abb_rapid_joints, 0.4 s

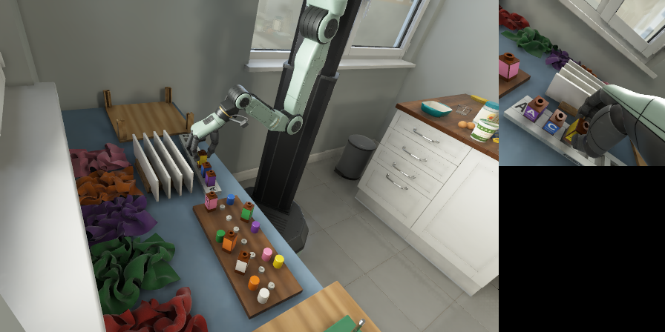R joints 33 -4 127 -7 -85 9, 455 -246 82, 2 -2 -100, 72 -69 3, 25, tips 19 34 148, 31 78 149, 8 78 149, -13 52 68. Torso joints 630. Base. Camera 1262 152 709, -79 -20 -58, -36 92 17
MoveAbsJ [32.7,-3.8,126.6,-6.6,-84.8,9.3], vmax, fine, tool0;
g_MoveTo 24.6;
Set_thumb [19.5,34.3,148.3];
Set_index [31.1,77.9,149.4];
Set_middle [7.8,78.2,149.0];
Set_ring [-13.5,51.8,67.6];
Set_torso [629.8];
Set_base [0.0,0.0,0.0];

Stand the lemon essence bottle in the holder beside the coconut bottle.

MoveAbsJ [32.4,-3.9,126.2,-6.9,-84.8,9.5], vmax, fine, tool0;
g_MoveTo 10.1;
Set_thumb [21.3,53.0,142.7];
Set_index [29.9,68.8,146.7];
Set_middle [7.3,70.1,146.2];
Set_ring [-13.5,51.9,67.6];
